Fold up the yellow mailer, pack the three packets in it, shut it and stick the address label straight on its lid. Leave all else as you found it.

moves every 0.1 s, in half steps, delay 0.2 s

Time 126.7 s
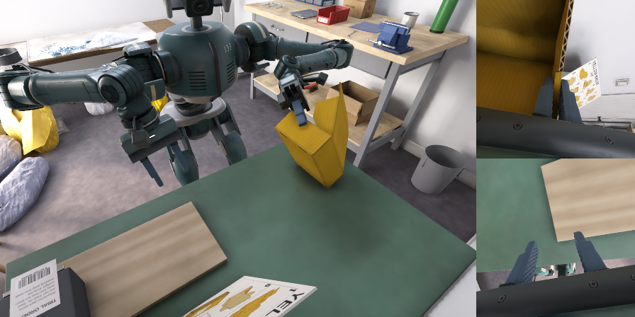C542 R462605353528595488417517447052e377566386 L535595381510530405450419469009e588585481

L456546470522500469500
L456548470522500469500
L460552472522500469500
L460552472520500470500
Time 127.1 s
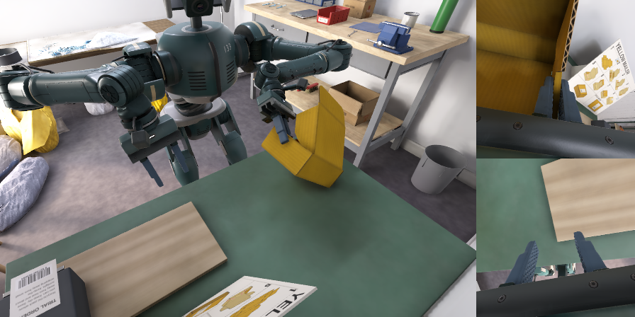C542 R462605353528595488417517447052e377567386 L525603374519541411433440457009e579580463

R500500500 L462554476521500472500
L466556478521502472500
L470560480520500473500
L473562483520500473500
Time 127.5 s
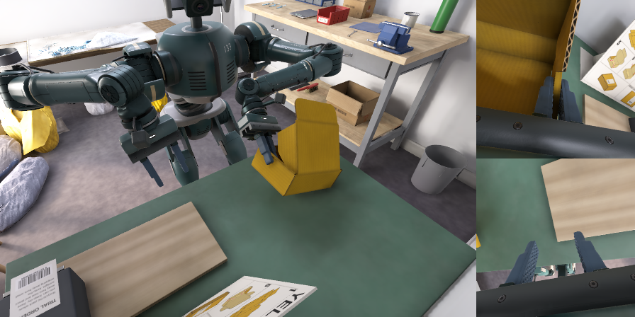C542 R462605353528595488417517447052e377567386 L517615369530549418421464450009e567578450

L477566485521500472500
L481564487521500472500
L486554491519500479500
L489540496514500485500
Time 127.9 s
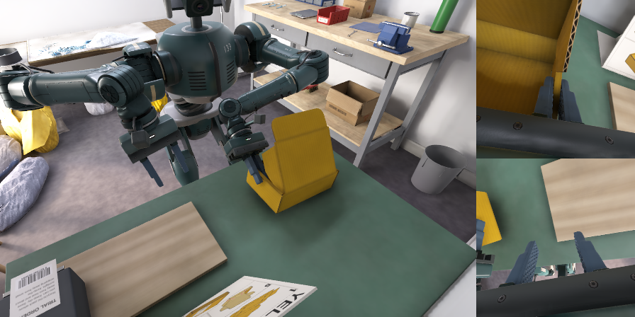C542 R462605353528595488417517447052e377567386 L512627366541552425417487446009e557580443

L493522498
hold
hold
L497504500
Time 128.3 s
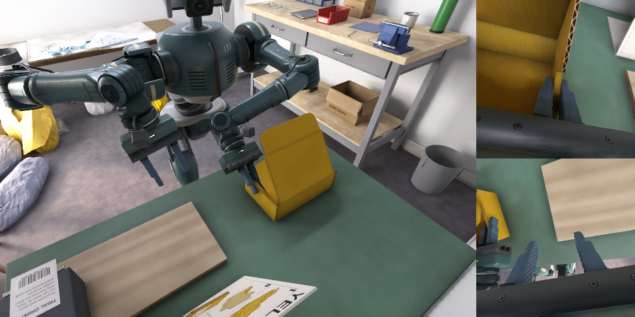C542 R462605353528595488417517447052e377567386 L510633365546552428416500446009e549582439

L499500498503502500531
L499498498
L500498500501500502500
hold
hold
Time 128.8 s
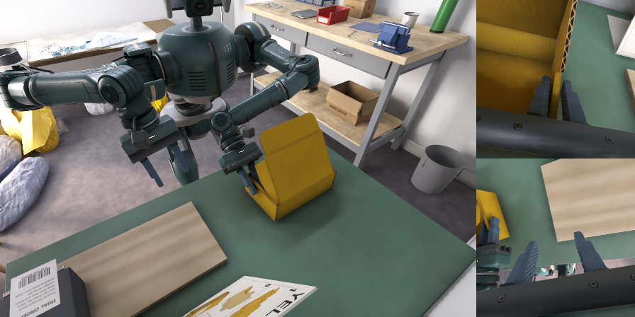C542 R462606353528595488417517447052e377567386 L510633365546553429416501446022e549582439

hold
L496494505
L478474531
L462450560501500502540
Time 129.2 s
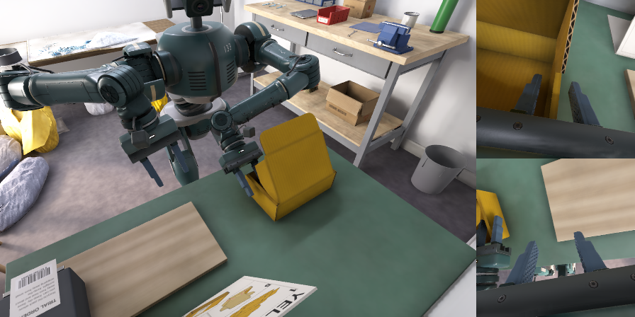C542 R462605353528595488417517447052e377567386 L510633365546553429416500446040e549582439

L467444574509500506500
L489452576518500511500
L515468568530500520500
L537480560539500526500
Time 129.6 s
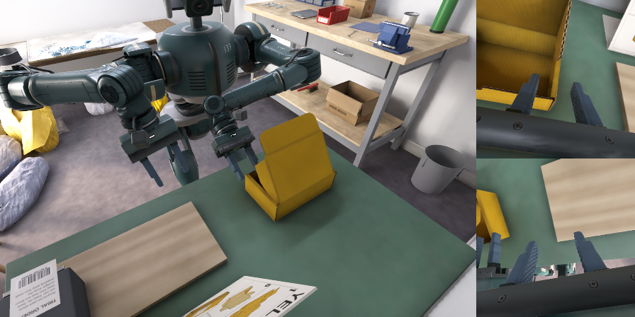C542 R462605353528595488417517447052e377567386 L505625375545556430416500446051e550576440

L546486556543500528500e569506546
L546488556544500530500
L546488556544500530500
L545488554543500528500
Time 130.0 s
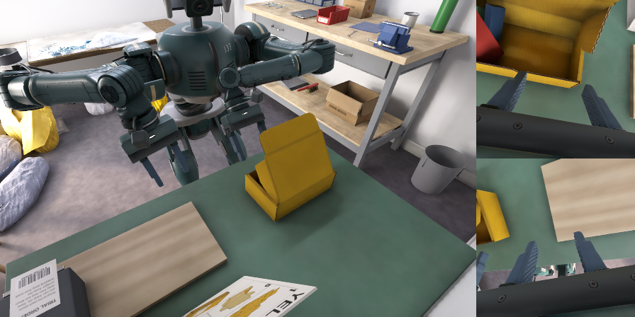C542 R462605353528595488417517447052e377567386 L511619389533579448416500446080e563574448

L544488557543500528500
L542488554540500528500
L527492533526500518500
hold
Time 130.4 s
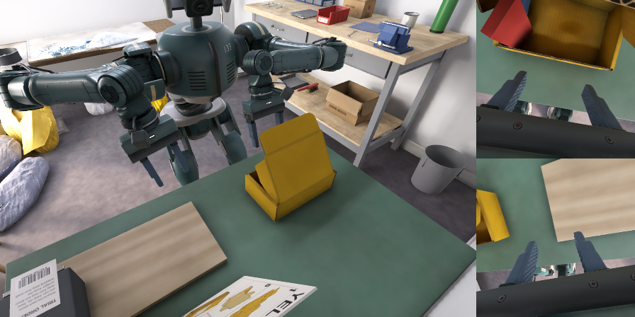C542 R462605353528595488417517447052e377567386 L521617401514596477416500446080e574576458

L500500500
hold
hold
hold
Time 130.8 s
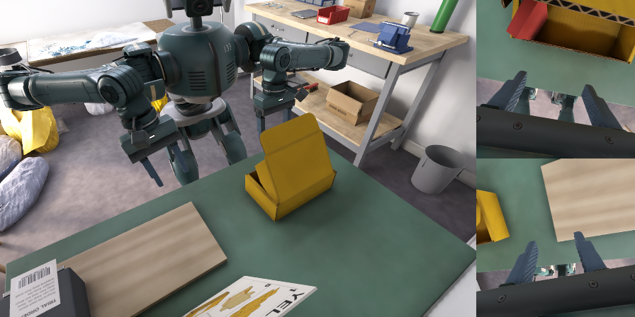C542 R462605353528595488417517447052e377567386 L524616405507599488416499446080e576577461

L500502500
L502504499
hold
hold
hold
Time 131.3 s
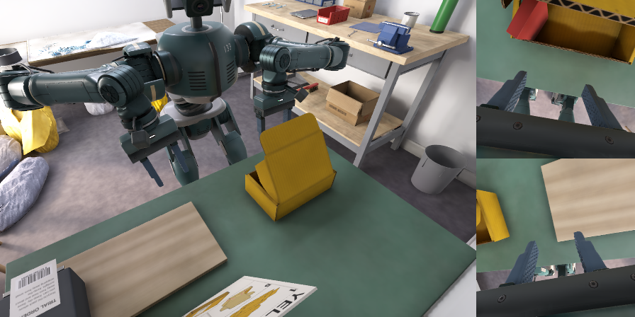C542 R462605353528595488417517447052e377567386 L524616405507599488416499446080e576578461

L534498522496500505460
R505500506498500501480 L569498543493500510460
R532498533492500499500 L586498553491498514460
R557498560484500499500 L585496554489500516460
R569500573480502500500 L584496553489500516460
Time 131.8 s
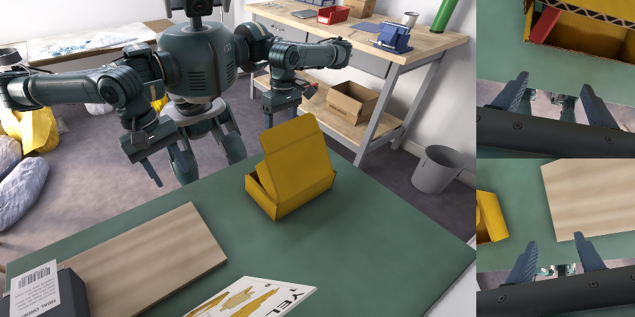C542 R463605354527595487417516447047e378566386 L534616411502599485416493446066e586581475

R573500578480502500500e552458486 L584498547492500516460
R571500577482502499500e563450488 L587500528490500520460
R570500575482502499500e574446490 L591500505485500523461
R571500577480502497500 L583500471483500527500
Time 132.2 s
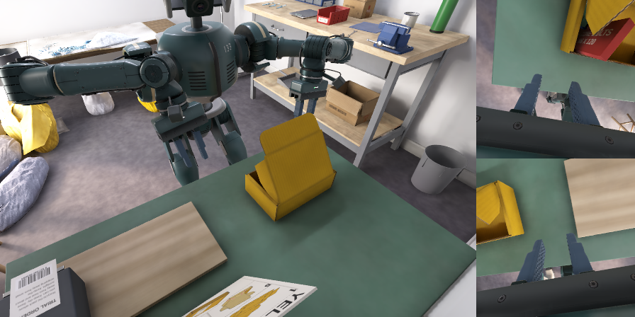C542 R476605368528593474417510446032e385560383 L550615420491597478417481447039e592585494

R573500575480502497500 L570504441483502527500
R577500567483506497500 L562506422483502527500
R584500563486510498500e629450517 L559506414481500529500
R588500555488514497500e634456530 L556504414481500529500
